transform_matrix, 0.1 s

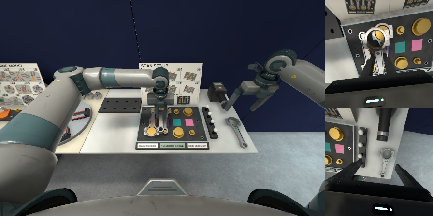R 505 -418 153, 0 0 -100, 0 -100 0, 128. L 510 8 79, -1 1 -100, 0 -100 -1, 32. Base. Head 0 50. Camera 133 -2 603, 64 0 -77, 0 -100 0
right matrix: 1.000 0.000 -0.003 0.505 0.000 -1.000 0.001 -0.418 -0.003 -0.001 -1.000 0.153; gripper: 0.128
left matrix: 1.000 0.001 -0.009 0.510 0.001 -1.000 0.006 0.008 -0.009 -0.006 -1.000 0.079; gripper: 0.032
base: 0.000 0.000 0.000
head: 0.001 0.871

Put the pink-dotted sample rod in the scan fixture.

right matrix: 1.000 0.000 -0.002 0.505 0.000 -1.000 0.002 -0.418 -0.002 -0.002 -1.000 0.154
left matrix: 1.000 0.001 0.000 0.518 0.001 -1.000 0.001 -0.065 0.000 -0.001 -1.000 0.081; gripper: 0.022
head: -0.001 0.872
